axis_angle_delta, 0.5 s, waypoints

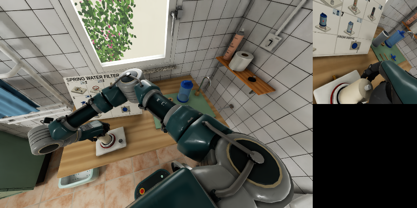R 436 106 136, 0 0 -100, 34 -94 0, 46, tips 10 15 124, 25 77 126, 6 76 125, -10 43 56, -22 41 51. Base. Head -31 53. Camera 118 -39 657, 51 -31 -80, -51 -86 0

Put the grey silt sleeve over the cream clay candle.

position: 0.0 -0.1 1.1; rotation: 0.29 0.27 -0.92 0.1; gripper: 5.6; thumb: 0.4 -0.5 0.0; index: 0.0 0.5 0.0; middle: 0.0 0.5 0.0; ring: 0.0 -0.2 0.6; little: 0.0 -0.2 0.7
base: 0.0 0.0 0.0
